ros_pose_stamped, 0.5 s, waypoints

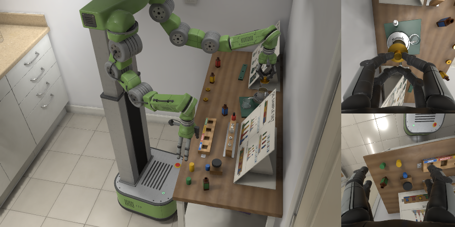R 413 -320 172, 0 0 -100, 0 100 0, 126, tips 18 -74 147, 18 74 147, -18 74 147, -18 -74 147. L 639 275 218, 0 0 -100, -98 -19 0, 12, tips 18 13 146, 18 -15 146, -18 -6 146, -18 4 146. Base. Camera 835 -1353 1350, -33 68 -66, 92 39 -6
right_pose: {position: {x: 0.4132, y: -0.3198, z: 0.1718}, orientation: {x: 0.000, y: -1.000, z: 0.000, w: 0.001}}
right_gripper: {position: 0.1261}
right_thumb: {thumb_x: 0.0184, thumb_y: -0.0739, thumb_z: 0.1467}
right_index: {index_x: 0.0184, index_y: 0.0737, index_z: 0.1467}
right_middle: {middle_x: -0.0184, middle_y: 0.0737, middle_z: 0.1467}
right_ring: {ring_x: -0.0184, ring_y: -0.0737, ring_z: 0.1467}
left_pose: {position: {x: 0.6387, y: 0.2755, z: 0.2184}, orientation: {x: -0.772, y: 0.635, z: 0.001, w: 0.003}}
left_gripper: {position: 0.0124}
left_thumb: {thumb_x: 0.0184, thumb_y: 0.0134, thumb_z: 0.1463}
left_index: {index_x: 0.0184, index_y: -0.0150, index_z: 0.1465}
left_middle: {middle_x: -0.0184, middle_y: -0.0065, middle_z: 0.1458}
left_ring: {ring_x: -0.0184, ring_y: 0.0043, ring_z: 0.1461}
base: {forward: 0.0000, left: 0.0000, turn_left: 0.000}

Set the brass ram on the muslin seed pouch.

right_pose: {position: {x: 0.4133, y: -0.3195, z: 0.1718}, orientation: {x: 0.000, y: -1.000, z: 0.000, w: 0.000}}
right_ring: {ring_x: -0.0184, ring_y: -0.0736, ring_z: 0.1467}
left_pose: {position: {x: 0.6373, y: 0.2767, z: 0.1643}, orientation: {x: -0.772, y: 0.636, z: 0.001, w: 0.002}}
left_gripper: {position: 0.0000}
left_thumb: {thumb_x: 0.0184, thumb_y: 0.0017, thumb_z: 0.1414}
left_index: {index_x: 0.0184, index_y: 0.0019, index_z: 0.1393}
left_middle: {middle_x: -0.0184, middle_y: 0.0084, middle_z: 0.1384}
left_ring: {ring_x: -0.0184, ring_y: -0.0110, ring_z: 0.1374}
